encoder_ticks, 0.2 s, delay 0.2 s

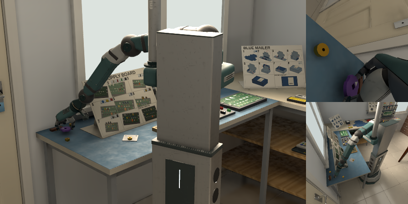R joints -98 92 50 -8 -42, -26 721 810, 36 31 -88, -64 77 0, 30, tips 15 14 124, 15 76 125, 6 44 70. Torso joints 826. Base. Camera -1616 -754 1625, 82 49 -31, 51 -86 -1
937,3097,2620,1956,1570,30,15,14,124,15,76,125,6,44,70,826,0,0,2048

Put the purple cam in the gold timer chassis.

907,2908,2947,1772,1478,15,15,24,123,15,66,124,6,44,65,826,0,0,2048
